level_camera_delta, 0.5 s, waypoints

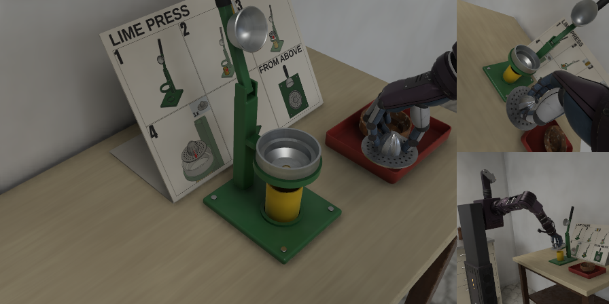R 238 461 561, 1 100 1, -90 0 43, 28, tips 13 19 105, 18 60 105, 3 60 106, -11 54 102, -23 56 92. Base. Camera 630, 0 65 76, 100 0 0

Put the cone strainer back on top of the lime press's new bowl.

R393484503499500501485t501511498i500493499m500496500r500500500l500500500 B500500500
